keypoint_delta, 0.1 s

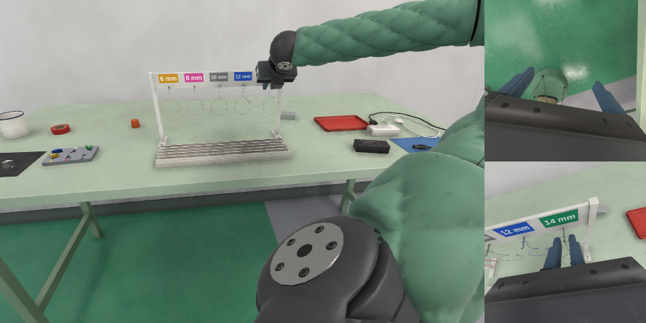R 87 206 827, -12 60 79, 99 0 14, 15. L -519 245 257, 0 100 0, 46 0 89, 110. Camera 407, 0 51 86, 100 0 0

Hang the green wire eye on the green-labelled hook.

R498505508505500500496500498 L500500500500500500500500500
